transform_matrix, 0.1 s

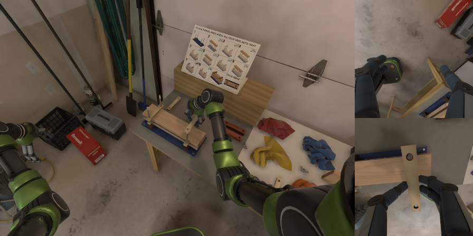R 640 -204 219, 0 0 -100, -72 -70 0, 19, tips 0 -20 145, 12 16 146, -12 17 146. L 602 529 250, 0 0 -100, 96 -26 0, 112, tips 0 65 145, 12 -64 147, -12 -64 147. Base. Camera 109 -13 977, 60 -11 -79, -18 -98 0
right matrix: 0.699 -0.715 -0.002 0.640 -0.715 -0.699 0.000 -0.204 -0.001 0.002 -1.000 0.219; gripper: 0.019; thumb: 0.000 -0.020 0.145; index: 0.012 0.016 0.146; middle: -0.012 0.017 0.146
left matrix: 0.263 0.965 0.000 0.602 0.965 -0.263 0.002 0.529 0.002 0.000 -1.000 0.250; gripper: 0.112; thumb: 0.000 0.065 0.145; index: 0.012 -0.064 0.147; middle: -0.012 -0.064 0.147
base: 0.000 0.000 0.000

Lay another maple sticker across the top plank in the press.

right matrix: 0.699 -0.715 -0.002 0.640 -0.715 -0.699 0.000 -0.204 -0.001 0.001 -1.000 0.212; gripper: 0.004; thumb: 0.000 -0.009 0.141; index: 0.012 0.006 0.142; middle: -0.012 0.007 0.143
left matrix: 0.263 0.965 0.000 0.602 0.965 -0.263 0.002 0.529 0.002 -0.001 -1.000 0.250
